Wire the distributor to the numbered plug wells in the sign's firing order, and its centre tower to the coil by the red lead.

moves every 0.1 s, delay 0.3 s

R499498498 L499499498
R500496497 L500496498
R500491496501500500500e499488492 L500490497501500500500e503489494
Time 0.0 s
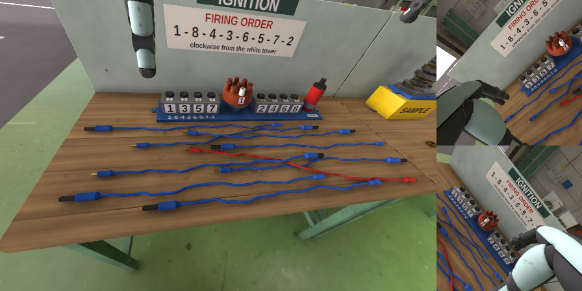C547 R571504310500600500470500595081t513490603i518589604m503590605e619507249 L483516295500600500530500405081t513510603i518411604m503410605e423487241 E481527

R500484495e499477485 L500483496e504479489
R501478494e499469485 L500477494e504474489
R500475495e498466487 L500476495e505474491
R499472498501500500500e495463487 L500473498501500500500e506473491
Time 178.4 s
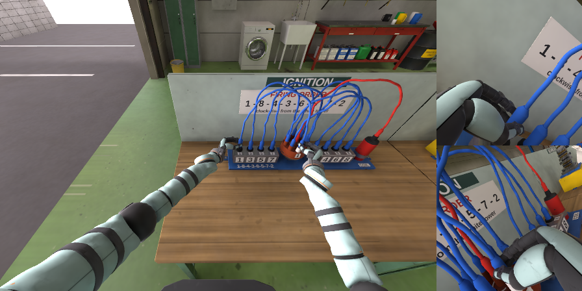C545 R586619370469518594595502531008t515528604i519548606m507549605e584624251 L522627381594518527528500404011t513472604i518449606m501448605e449604287 E500538

hold
hold
hold
Li498533480m503518491
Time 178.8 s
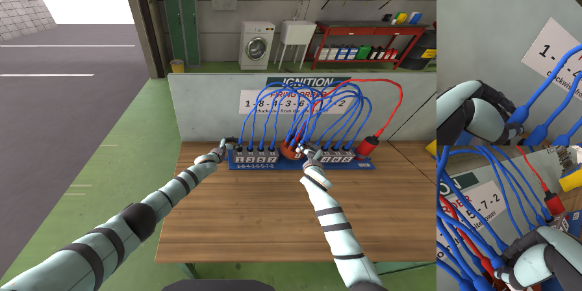C545 R587618370469518594595502531008t515528604i519548606m505549605e584624251 L522627381595518528528500404011t512472604i518449606m501448605e449604287 E500538

hold
hold
R499508501
R499511501500500501500
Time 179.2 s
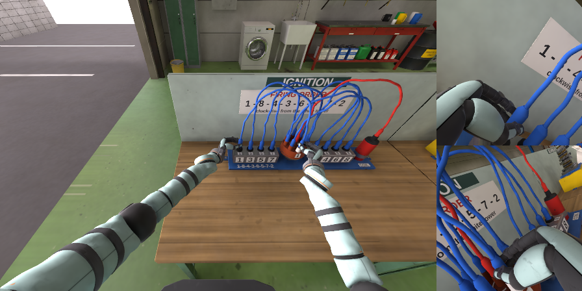C545 R587618370470518594595502531008t515528604i519548606m505549605e584624251 L522627381595518528528500404011t512472604i518449606m500448605e449604287 E500538

R498512500499500502500
R498512501 L500502500
R497512501 L500504500t507458472m504519490
R497509501 L500505500
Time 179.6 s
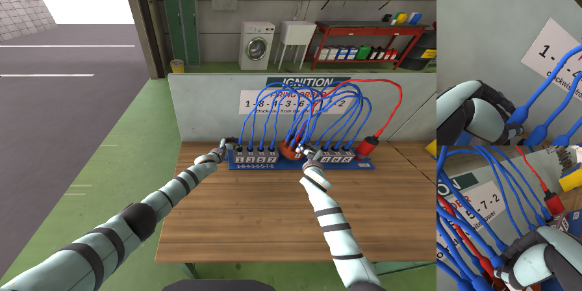C545 R587619371469516594595502531008t516529604i519549606m505549605e584624251 L522627381595518528528500404011t512472604i517449606m500448605e450604287 E500538

L501508500
R498509502 L501511500500500500500m499517491
R498506502 L501514500
R499502502 L501517500t506457470i497532481
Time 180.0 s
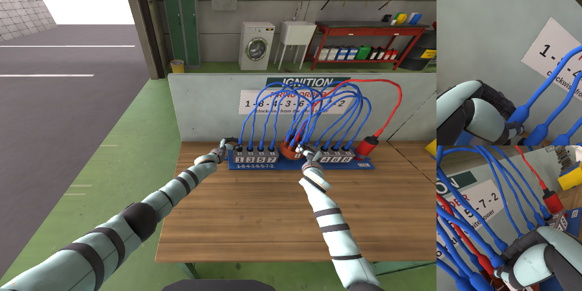C545 R587620371469517594595503531007t516529604i519549607m505549605e583624251 L522628381595517528528500404011t514472604i518448606m506448605e450604288 E500538

R499499502 L501518499
R499498502 L501514499
L501509497
hold
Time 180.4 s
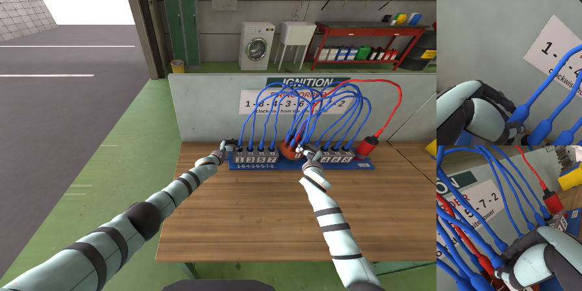C545 R587620371469517594595503530007t515529604i519549606m505549605e583624251 L523631381595516528528501404011t514472604i518448606m499448605e453603288 E500538

R499498502 L501505498
R499497502 L500500498
R499496501 L500497499
R499496501 L500496499
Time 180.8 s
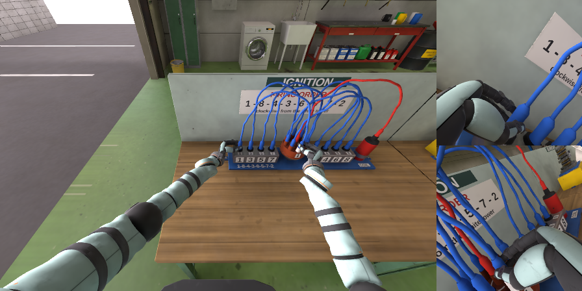C545 R587619370469518593595503530007t514529604i518549606m505549605e583624251 L523631381595516528528501404011t515471604i519448606m500448605e453603287 E500538

hold
hold
hold
L500497498
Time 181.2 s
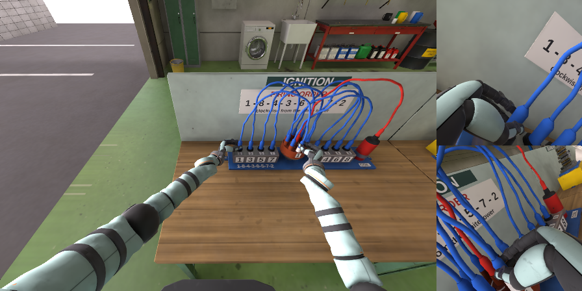C545 R586619369469518593595504530008t513529604i518549606m505549605e583624249 L522630380595517528528500404011t513472604i518448606m499448605e451604286 E500538

R499496501501500500500t506536480i497473486m499488494 Lt505465481i498525488m504513494
R499497501t502513496i499490497m500496499 L500498499t502487496i499509497m502504499
R499498500t500499500i500501500m501500500 Lt500501500i500499500m499500500
Rt500499500i500501500m501501500 L499498498t500501500m499499500
R500498498t500499499i500502499m501502499 L497498498t500501500i500498500m499498500
R502495490t500499499i500502499m500502499e506500493 L489496496t501501499m500498499
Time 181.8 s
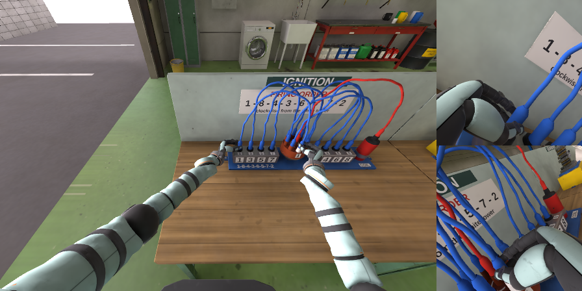C545 R587619369469518593595504530008t513528604i518549607m503549605e583624249 L522631380595517528528500404012t513472604i518448606m501447605e451604285 E500538

R504493482t500496499i500507499m500506500e510500486 L480494493t501506499i500495499m500495499
R507491473t500491500i499511500m499511501e512501478 L471492488t500511499i500490499m501490499
R512489467t500487501i499514500m499515501e514500472 L466490482t500515500i500486499m501486500
R520489464t500488500i499512499m499513500e520496468 L468490469i500490500m502490500
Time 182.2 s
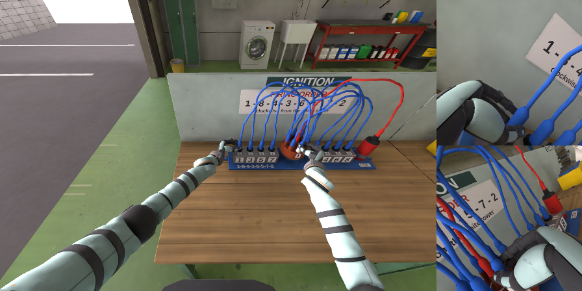C545 R587619368469518593595504530013t513525604i518551606m505552604e584624247 L520630379595517528528500404017t513475605i518445606m499445606e448606284 E500538

R528490463t500492500i500508499m499507500e524491465 L471492457m503495500
R531490464e524488465 L474493450t500502500
R530491468i500501500e522486468 L476493448
R524493476e517488476 L477494450
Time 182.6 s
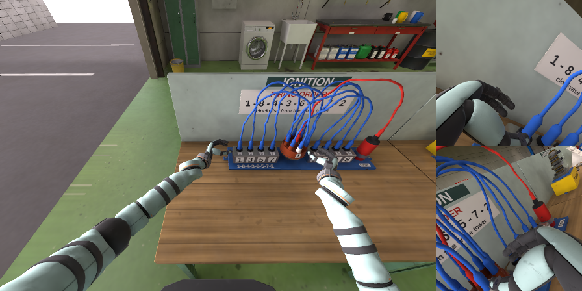C545 R594615354469518594595504530038t513514605i518565606m504566605e592623235 L507626371594518528528500404042t513488604i518433605m500432605e430612277 E500538

R516495484e511492484 L479495455
R507497492 L484497466
R502498497 L489498477
L494498488
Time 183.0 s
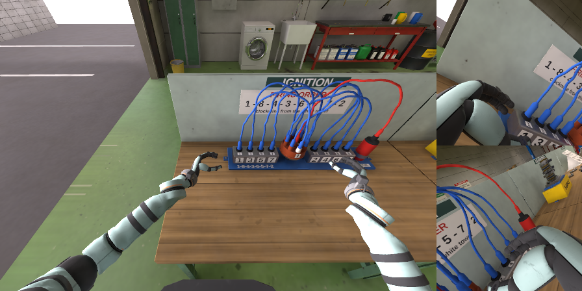C545 R606612341469518593595504531045t513511604i518568605m503568605e602618221 L496624350594518528529500404046t513490604i518432605m503431605e415620259 E500538

hold
hold
hold
hold
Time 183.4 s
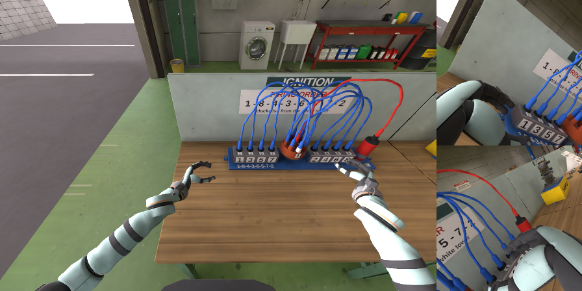C545 R609611339469518593595504531045t513510604i518568605m503568605e603616219 L491623338594517528528500404045t513490604i518432605m503431605e409622248 E500538

hold
L499499498
hold
L499499499
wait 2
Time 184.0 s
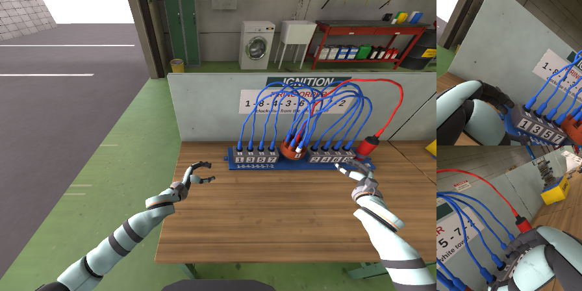C545 R609611339469518594595504531045t513510604i518568605m503568605e603616219 L491623338595517528528500404045t513490604i518432605m503431605e409621248 E500538

hold
hold
hold
hold
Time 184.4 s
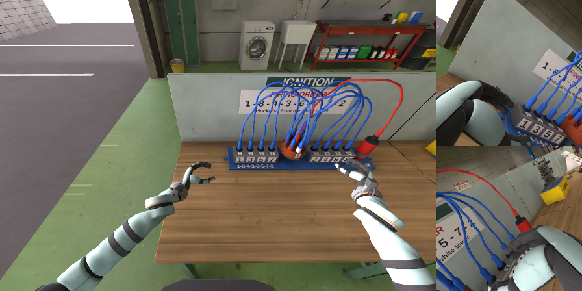C545 R609611339469518594595504531045t513510604i518568605m503568605e603616219 L491623338595517528528500404045t513490604i518432605m503431605e409621248 E500538

hold
hold
hold
hold
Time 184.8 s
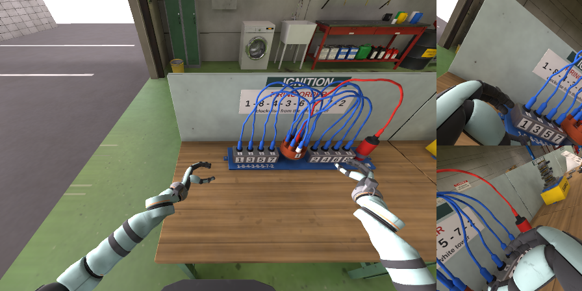C545 R609611339469518594595504531045t513510604i518568605m503568605e603616219 L491623338595517528528500404045t513490604i518432605m503431605e409621248 E500538

done
